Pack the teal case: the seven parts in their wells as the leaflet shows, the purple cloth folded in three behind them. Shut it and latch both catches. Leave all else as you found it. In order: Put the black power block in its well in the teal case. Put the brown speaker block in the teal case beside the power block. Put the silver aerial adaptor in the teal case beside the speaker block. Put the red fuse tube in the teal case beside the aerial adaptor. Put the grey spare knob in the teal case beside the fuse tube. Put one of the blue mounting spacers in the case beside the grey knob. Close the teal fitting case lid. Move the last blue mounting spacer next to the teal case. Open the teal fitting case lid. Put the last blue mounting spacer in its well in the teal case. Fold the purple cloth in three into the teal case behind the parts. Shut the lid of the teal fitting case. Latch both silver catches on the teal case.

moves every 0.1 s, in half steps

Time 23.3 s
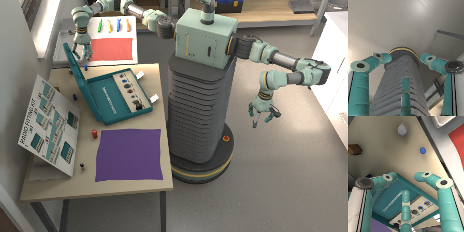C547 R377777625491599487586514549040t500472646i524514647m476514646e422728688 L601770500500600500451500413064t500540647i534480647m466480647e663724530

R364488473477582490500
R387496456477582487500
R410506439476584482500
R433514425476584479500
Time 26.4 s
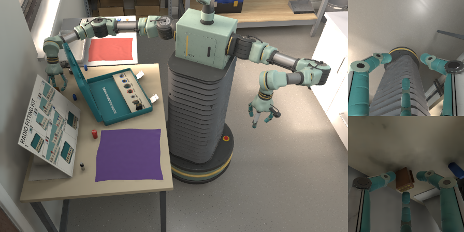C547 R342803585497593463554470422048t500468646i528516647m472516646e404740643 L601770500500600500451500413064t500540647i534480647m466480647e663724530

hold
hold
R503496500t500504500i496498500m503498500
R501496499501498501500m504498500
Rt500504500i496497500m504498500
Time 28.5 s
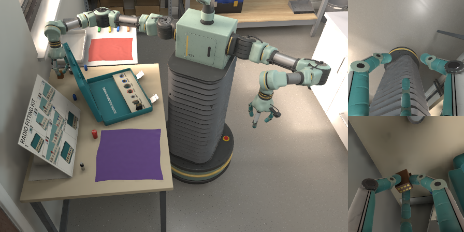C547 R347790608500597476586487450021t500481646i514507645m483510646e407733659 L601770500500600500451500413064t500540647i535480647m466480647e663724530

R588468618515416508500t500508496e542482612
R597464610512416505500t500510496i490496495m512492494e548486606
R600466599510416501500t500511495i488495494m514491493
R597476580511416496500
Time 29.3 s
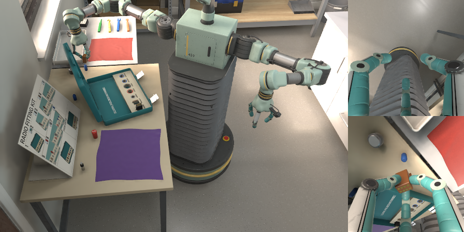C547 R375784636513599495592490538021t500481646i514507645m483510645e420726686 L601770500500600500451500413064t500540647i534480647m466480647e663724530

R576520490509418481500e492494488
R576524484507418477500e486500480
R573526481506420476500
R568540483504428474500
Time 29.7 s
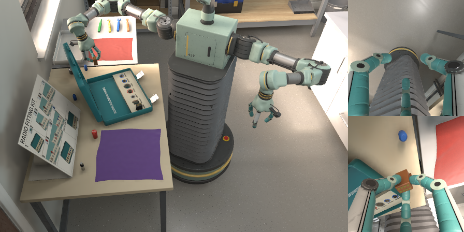C547 R390788634525596511557477579021t500481646i514507645m483510645e419725683 L601769500500600500451500413064t500540647i534480647m466480647e663724530

R559554485501438477500
R540562490499458483500i489496495m513489493
R522558496498478490500
R508540499500492497500
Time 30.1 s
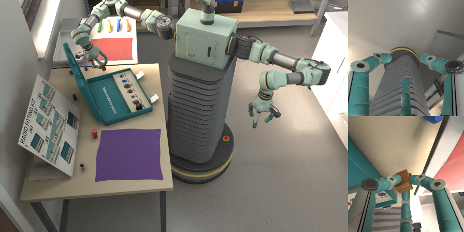C547 R398798632531593519529471591021t500481646i513508645m482509646e416727679 L601770500500600500451500413064t500540647i534480647m466480647e663724530

Rt500507496i494499497m509492495
R501504501500500500500
Ri495499498
hold
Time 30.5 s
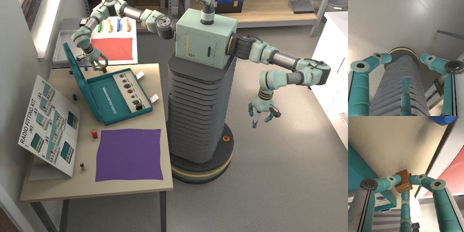C547 R398801632531593520528471592021t500480645i514508645m482509646e416727678 L601770500500600500451500413064t500540647i535480647m466480647e663724530

hold
hold
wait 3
R501498501499500504500
R504500504497500513500
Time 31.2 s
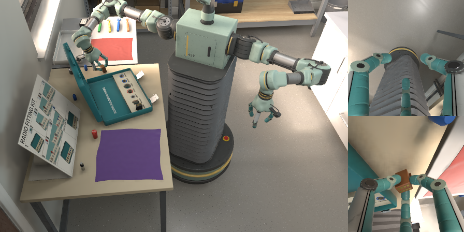C547 R398801632530593520528472592021t500480645i514508645m482509646e416727679 L601770500500600500451500413064t500540647i534480647m466480647e663724530

R507502507494500519500
R509504508493500523500
R507504507493500520500
R504506504
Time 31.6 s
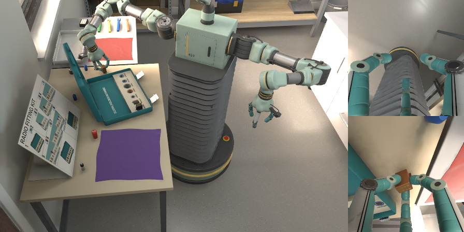C547 R399802633519597516531479593021t500480645i514508645m482509646e419726683 L601770500500600500451500413064t500540647i535480647m466480647e663724530

R503506503
R501506501t499508497i496499498m511492494
R501504501
R501502501
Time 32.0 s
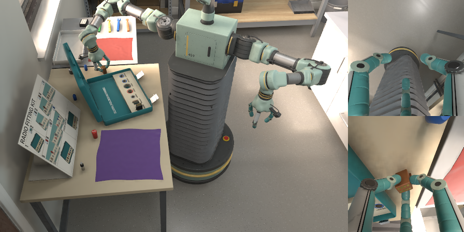C547 R399803633518597516531479593021t500480645i514508645m482510645e419726684 L601770500500600500451500413064t500540647i534480647m466480647e663724530

hold
R501500501
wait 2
Rt499506498i497499499m508494496
Rt500502499i499500500m503498499
Rt500499500i501500500m499500500
Rt500498500i502501500m498501500
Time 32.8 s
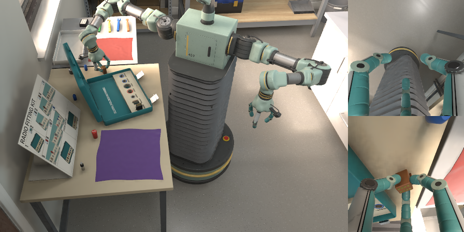C547 R399803633518597516531480593024t500480646i515508645m481511646e419726684 L601770500500600500451500413064t500540647i534480647m466480647e663724530

Rt500496500i503502500m497501500
Rt500495500i504502500m497501500
Rt500487501i513508501m490506501
Rt500487501i514508501m489506501
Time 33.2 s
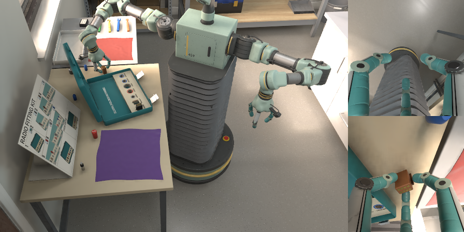C547 R399804633518597516531479593035t500473646i520511646m477513646e419726684 L601770500500600500451500413064t500540647i535480647m466480647e663724530

Rm491505500
Ri506504500
Ri503502500
Rm499501500
R501494501
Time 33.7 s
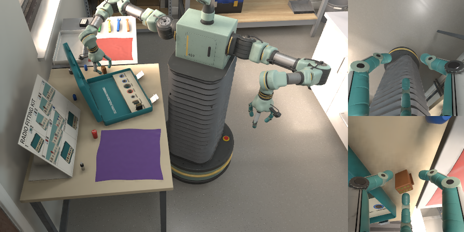C547 R399804633518597516531479593057t500463647i532518646m468518646e419726684 L601770500500600500451500413064t500540647i534480647m466480647e663724530

R500476500
R499458499499498501500
R500448497493480502500e508494509
R504452498487460502500e516494522
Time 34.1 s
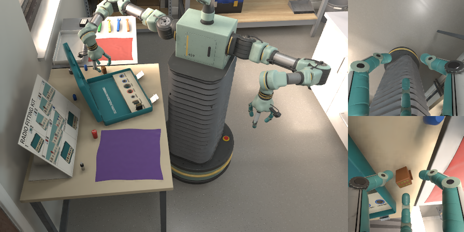C547 R398799633517597515529481594058t500463647i532518646m468518646e420725685 L601770500500600500451500413064t500540647i534480647m466480647e663724530

R506462500482440503500
R508474499479430506500
R510480501478424507500
R510484501479424508500
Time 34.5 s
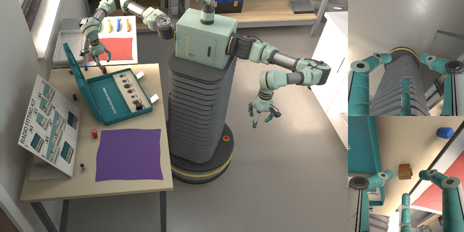C547 R399794632510599509492492599058t500463647i532518646m468518646e424723690 L601770500500600500451500413064t500540647i535480647m466480647e663724530

R510484501484426510500e524492527
R508486499486432509500
R508488499489446509500
R504492501492460506500
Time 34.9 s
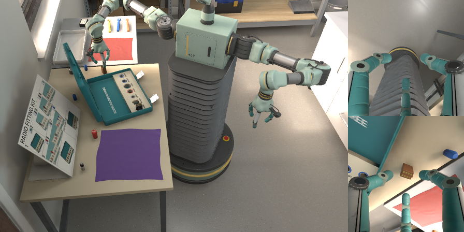C547 R400791632502600502453499588058t500463647i532518646m468518646e428721694 L601770500500600500451500413064t500540647i534480647m466480647e663724530

R503494503495478503500
hold
hold
hold
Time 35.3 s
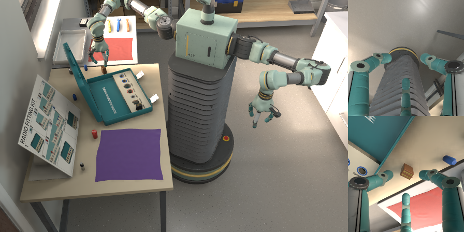C547 R401791632500600500445500583058t500463647i532518646m468518646e429720695 L601770500500600500451500413064t500540647i534480647m466480647e663724530

R501520501500498500500t500503500i498499500m502499500
R501542501t500503499i496498499m504498499
R501560501t500502500i498499500m502499500
R501558501t500504499i495497499m505497499
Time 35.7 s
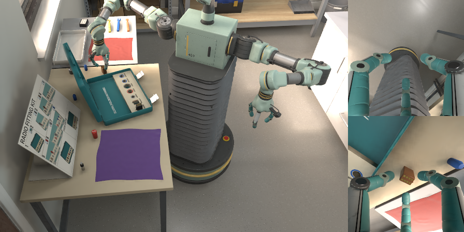C547 R401798632500600500444500583052t500466646i529517646m471517646e428721694 L601770500500600500451500413064t500540647i535480647m466480647e663724530

R501540501t500499501i501500501m499500501
R501520501t500499501i501500501m499500501
R501504501
hold
hold
